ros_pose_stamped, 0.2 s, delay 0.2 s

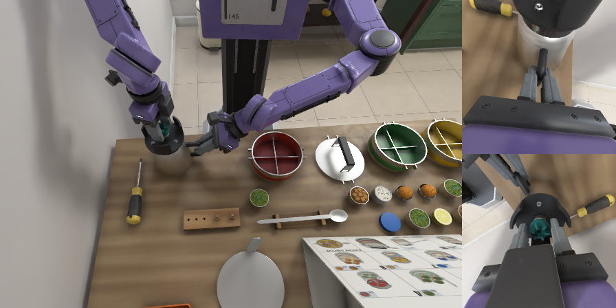R 531 -237 163, 0 0 -100, 97 -24 0, 42. L 522 -150 61, 9 -76 -65, -99 -12 0, 14. Base. Camera 895 -59 674, -50 0 -87, -2 100 1
right_pose: {position: {x: 0.5310, y: -0.2370, z: 0.1630}, orientation: {x: -0.788, y: -0.616, z: 0.000, w: 0.003}}
right_gripper: {position: 0.0416}
left_pose: {position: {x: 0.5220, y: -0.1505, z: 0.0608}, orientation: {x: 0.678, y: -0.602, z: 0.315, w: 0.279}}
left_gripper: {position: 0.0137}
base: {forward: 0.0000, left: 0.0000, turn_left: 0.000}

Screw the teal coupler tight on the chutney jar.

right_pose: {position: {x: 0.5313, y: -0.2373, z: 0.1630}, orientation: {x: -0.730, y: -0.684, z: 0.000, w: 0.002}}
left_pose: {position: {x: 0.5222, y: -0.1506, z: 0.0608}, orientation: {x: 0.678, y: -0.601, z: 0.316, w: 0.281}}
left_gripper: {position: 0.0007}
